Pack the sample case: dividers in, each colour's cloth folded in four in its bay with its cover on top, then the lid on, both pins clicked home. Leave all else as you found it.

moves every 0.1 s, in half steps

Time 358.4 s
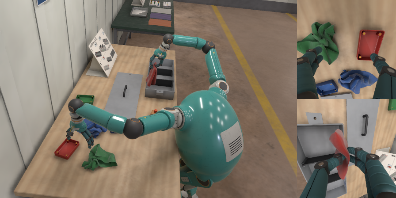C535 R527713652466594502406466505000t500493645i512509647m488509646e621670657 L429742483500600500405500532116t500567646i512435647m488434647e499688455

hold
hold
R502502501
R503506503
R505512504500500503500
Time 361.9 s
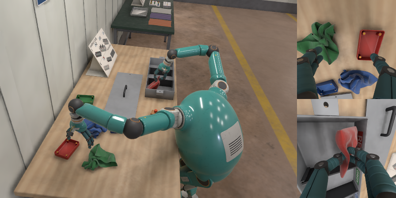C535 R538741654466594502406465505000t500493645i512509647m488509646e632679664 L429742483500600500405500532116t500567646i512435647m488434647e499688455

hold
hold
R503500500498500499500
R506502499500500497500
R511506499500500497500
R515508497499500494500
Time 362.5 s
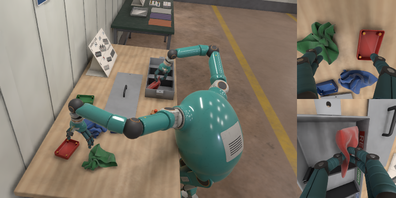C535 R539742654467594502406467505000t500493645i512509647m488509646e632680664 L429742483500600500405500532116t500567646i512435647m488434647e499688455

R518510500499500494500
R520510498501500493500
R521512499499500492500
R521512499499500492500
R518516500499500492500
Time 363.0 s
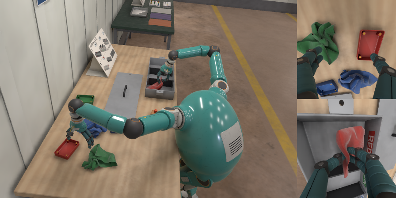C535 R545745653474596501404474505000t500493645i512509647m488509646e634680664 L429742483500600500405500532116t500567646i512435647m488434647e499688455

R517518498500500490500
R517518498500500487500
R514518499500500487500
R511520499499500489500
R510522500497500487500
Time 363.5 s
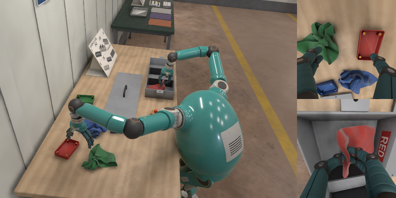C535 R550750653484599501401484505000t500494645i512509647m488509646e632681664 L429742483500600500405500532116t500567646i512435647m488434647e499688455

R508524499499500486500
R507524501500500487500
R504524501500500490500e481500498
R503524500500500490500
R501520498500502490500
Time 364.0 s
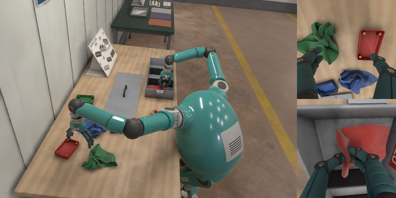C535 R552757653495600500400495505000t500494645i512509647m488509646e627682664 L429742483500600500405500532116t500567646i512435647m488434647e499688455

R500518500499500492500
R500514500499500494500
R500510500500500497500
hold
hold
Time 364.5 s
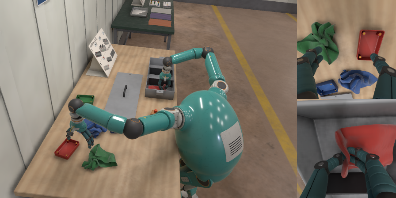C535 R552760653500600500400500506000t500494645i512509647m488509646e623683665 L429742483500600500405500532116t500567646i512435647m488434647e499688455

hold
Rt500524485i500481490m500481491
Rt500505495i500498496m500498497
Rt500481500i500517500m500517500
Rt500474500i500523500m500523500
Rt500472501i500523501m500523501
Rt500485500i500513500m500513500
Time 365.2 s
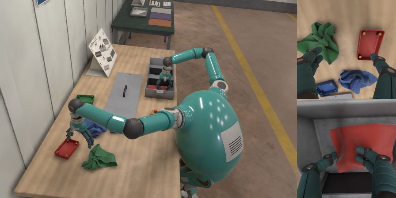C535 R552760653500600500400500506046t500468645i512531647m488531647e624683665 L429742483500600500405500532116t500567646i512435647m488434647e499688455

Rt500495500i500505500m500505500
Ri500501500m500501500
hold
hold
hold
hold
hold
R497498500
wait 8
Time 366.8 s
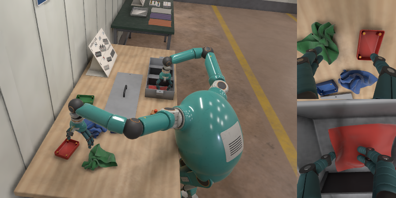C535 R551760653500600500400500506051t500466645i512533647m488533646e623683664 L429742483500600500405500532116t500567646i512435647m488434647e499688455

R500496500
R503490500
R503480500
R506472499
R508468499
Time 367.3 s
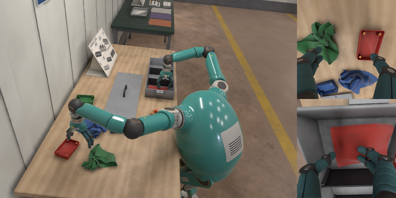C535 R552755653499600500400499506051t500466645i512533647m488533646e625682664 L429742483500600500405500532116t500567646i512435647m488434647e499688455

R511470499
R513472500
R510472500e512484494
R509470502
R509470502
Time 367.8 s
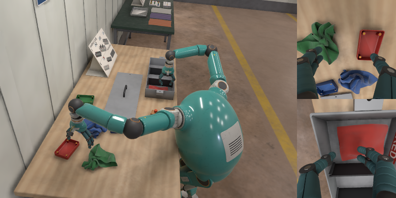C535 R555747653500600500400500506051t500466645i512533647m488533646e629678663 L429742483500600500405500532116t500567646i512435647m488434647e499688455

R506470505
R503470505
R502470504
R503468505
R503468505
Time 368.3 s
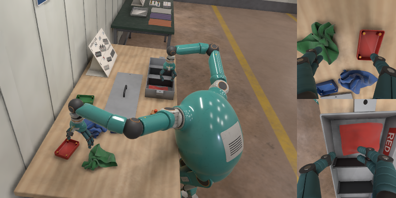C535 R556738654499600500400499506051t500466645i512533647m488533646e631676662 L429742483500600500405500532116t500567646i512435647m488434647e499688455

R503472505
R502480504
R502486501
hold
hold
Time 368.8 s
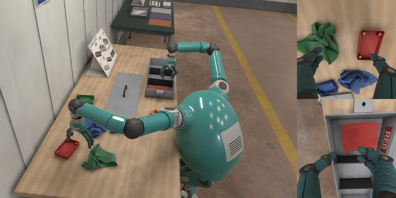C535 R557734655500600500400500506051t500466645i512533647m488533646e632675662 L429742483500600500405500532116t500567646i512435647m488434647e499688455

hold
R495500509500496500500 L496502502
R490500518500490500500e488498498 L489502504
R481502533500480500500e480502499 L478504508
R471500546500474500500 L468506510
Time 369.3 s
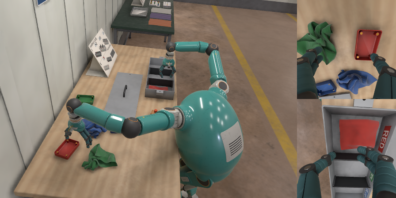C535 R554734660500600500400500495051t500466645i512533647m488533646e629675661 L426743485500600500405500532116t500567646i512435647m488434647e497688457

R468500552500470500500 L466508511
R468500552500468500500 L467508512
R470500550500470500500 L466506513
R470500550500470500500 L466506513
R468500552502470501500e461510497 L467508512
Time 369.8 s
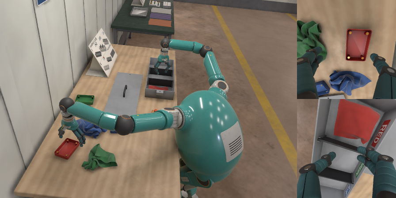C535 R545734675500600499406500466051t500466645i512533647m488533646e620680662 L416745488501600500405501532116t500567646i512435647m488434647e488691464

R470500553502470501500e458508494 L467512512
R470500553502468501500 L470516509
R468502552502468501500 L472520509
R468500552500470500500 L478526505
R470500550500472500500 L483530502
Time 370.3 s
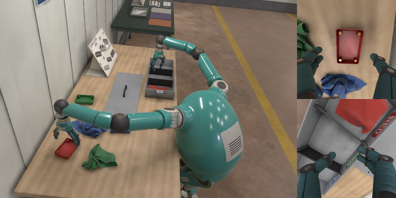C535 R537734689500600499419499441051t500466645i512533647m488533646e606685660 L409750490501600500405501532116t500567646i512435647m488434647e482695471

R478500536503478500500 L490524500
R487500523503486500500 L496516499
hold
R497500503502498501500
hold
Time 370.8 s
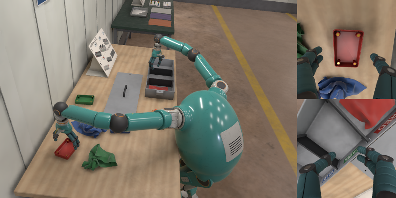C535 R534734693500600500425500433051t500466645i512533647m488533646e599687658 L408753490500600500405500532116t500567646i512435647m488434647e481696472

hold
L499504502
L499510502
L497520503
L497526503500498500500
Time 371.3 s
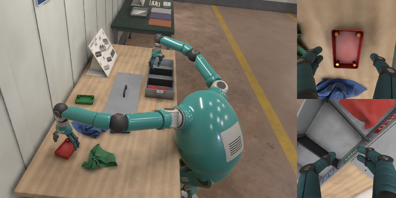C535 R534734693500600500425500433051t500466645i512533647m488533646e599687658 L408756491500600500405500532116t500567646i512435647m488434647e481696472

L499530502
L499530502
L499530502
L500530500
L500522500
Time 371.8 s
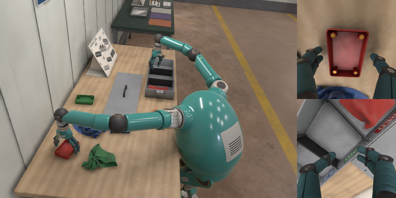C535 R534734693500600500425500433051t500466645i512533647m488533646e599687658 L408764491500600500405500532116t500567646i512435647m488434647e480697472

L500512500
L500506500
hold
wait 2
Lt500491500i500507500m500508500
Lt500487500i500511500m500511500
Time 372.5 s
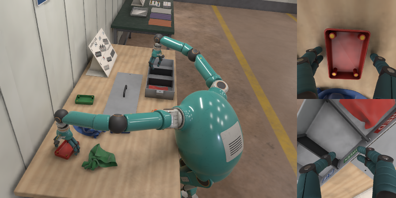C535 R534734693500600500425500433051t500466645i512533647m488533646e599687658 L408766491500600500405500532112t500565646i512436647m488436647e480698472

Li500511500m500511500
Lt500493500i500511500m500511500
Lt500496500i500511500m500511500
Lt500496500i500510500m500510500
Lt500494500i500504500m500504500
